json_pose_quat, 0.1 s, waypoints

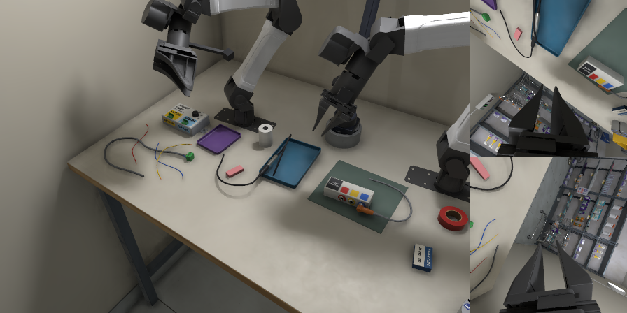R 286 -306 242, 81 39 -45, 19 54 82, 27. L 191 -2 161, 56 -27 -78, -10 91 -39, 21. Camera 899 257 740, -61 -44 -66, -53 84 -7
{"right": {"position": [0.286, -0.306, 0.242], "rotation": [0.365, 0.295, 0.798, 0.379], "gripper": 0.027}, "left": {"position": [0.191, -0.002, 0.161], "rotation": [0.280, -0.108, 0.937, -0.176], "gripper": 0.021}}

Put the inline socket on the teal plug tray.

{"right": {"position": [0.285, -0.306, 0.241], "rotation": [0.363, 0.297, 0.798, 0.379]}, "left": {"position": [0.193, 0.011, 0.167], "rotation": [0.280, -0.100, 0.941, -0.160]}}
